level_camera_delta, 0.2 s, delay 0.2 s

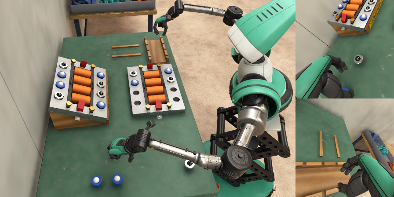R 80 921 1545, 0 100 0, -88 0 48, 27, tips 14 25 124, 24 68 126, 6 67 126, -10 40 65, -21 39 59. L -105 957 643, 0 100 1, 87 1 -49, 55, tips 15 -11 124, 24 -82 125, 6 -82 125, -10 -40 66, -22 -39 60. Base. Camera 1061, 0 70 72, 100 0 0

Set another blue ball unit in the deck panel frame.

R500500500500500500499t500500500i500500500m500500500r500500500l500500499 L474519440499497500499t500500500i500500500m500500500r500500499l500500500 B500500500
